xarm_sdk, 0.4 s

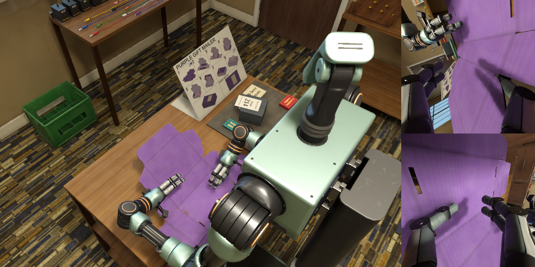R 337 -55 854, -3 71 -70, -3 70 71, 43, tips 0 -27 143, 12 33 147, -12 33 147. L 442 90 903, 2 -92 -40, 33 38 -86, 90, tips 0 55 146, 12 -53 147, -12 -53 147. Base. Camera -63 524 2010, 41 -49 -77, -77 -64 0
right.set_servo_cartesian([337.1, -54.8, 853.6, 134.7, 0.1, -177.5])
right.set_gripper_position(288)
right.move_thumb(0.0, -27.0, 143.3)
right.move_index(11.5, 32.9, 146.8)
right.move_middle(-11.5, 32.8, 146.7)
left.set_servo_cartesian([441.8, 90.0, 902.8, -115.0, 18.0, 173.0])
left.set_gripper_position(608)
left.move_thumb(0.0, 54.5, 145.6)
left.move_index(11.5, -52.7, 146.6)
left.move_middle(-11.5, -52.9, 146.8)
base.move(0.0, 0.0, 0.0)

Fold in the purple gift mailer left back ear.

right.set_servo_cartesian([335.6, -55.0, 841.3, 134.3, -0.3, -177.4])
right.set_gripper_position(576)
right.move_thumb(0.0, -69.0, 143.3)
right.move_index(11.5, 32.6, 146.7)
right.move_middle(-11.5, 33.5, 146.7)
left.set_servo_cartesian([379.4, 94.9, 915.3, -122.0, 40.4, 155.0])
left.set_gripper_position(592)
left.move_thumb(0.0, 52.4, 145.3)
left.move_index(11.5, -53.1, 146.6)
left.move_middle(-11.5, -53.2, 146.8)
base.move(0.0, -0.1, 0.0)
